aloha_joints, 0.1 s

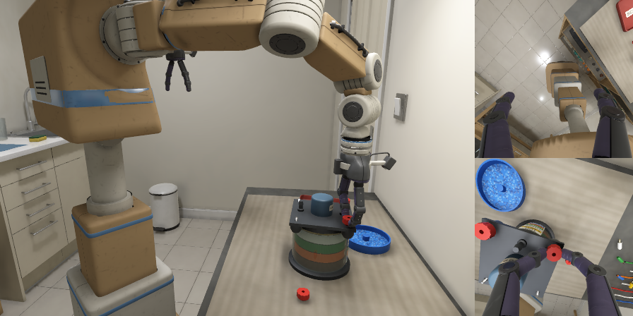R joints 95 71 -121 76 -64 8 -134, 325 -582 169, 0 1 -100, -64 -76 -1, 18, tips 0 -17 146, 0 17 146. L joints 128 13 -95 105 -83 36 -88, 327 117 444, 0 0 -100, 0 -100 0, 126, tips 0 75 146, 0 -74 147. Torso joints 671. Base. Camera -256 -869 467, 64 72 -25, 75 -67 -2
[2.227, 0.232, -1.663, 1.836, -1.457, 0.629, -1.530, 1.00, 0.000, 0.075, 0.146, 0.000, -0.074, 0.147, 1.652, 1.248, -2.114, 1.318, -1.115, 0.143, -2.346, 0.15, 0.000, -0.017, 0.146, 0.000, 0.017, 0.146, 0.671, 0.000, 0.000, 0.000]

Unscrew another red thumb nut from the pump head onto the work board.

[2.226, 0.233, -1.662, 1.837, -1.456, 0.629, -1.529, 1.00, 0.000, 0.075, 0.146, 0.000, -0.074, 0.147, 1.656, 1.250, -2.110, 1.316, -1.123, 0.144, -2.333, 0.04, 0.000, -0.016, 0.146, 0.000, 0.016, 0.146, 0.671, 0.000, 0.000, 0.000]
